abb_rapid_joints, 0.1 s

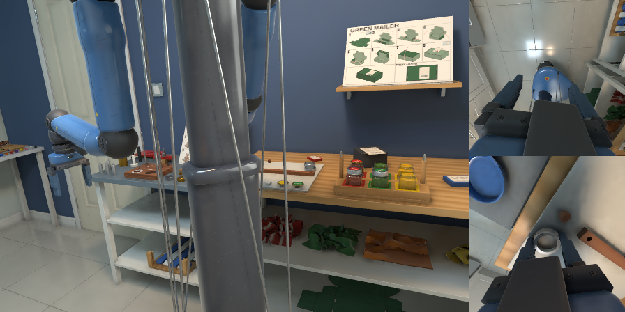R joints 8 25 46 0 -72 -7, 555 -283 824, 0 0 -100, -1 -100 0, 51. L joints 31 -7 111 0 -104 0, 345 375 946, 0 0 -100, 52 -86 0, 94. Torso joints 830. Base. Camera -803 215 1284, 91 -33 -26, -36 -93 -7
T_ROB_R: MoveAbsJ [8.1,25.4,46.3,0.2,-71.5,-7.4], vmax, fine, tool0;
T_ROB_R: g_MoveTo 51.5;
T_ROB_L: MoveAbsJ [31.1,-7.1,110.8,0.1,-103.7,-0.1], vmax, fine, tool0;
T_ROB_L: g_MoveTo 94.0;
Set_torso [830.1];
Set_base [0.0,0.0,0.0];

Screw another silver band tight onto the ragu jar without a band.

T_ROB_R: MoveAbsJ [8.4,24.1,50.1,0.2,-74.1,-7.8], vmax, fine, tool0;
T_ROB_R: g_MoveTo 43.9;
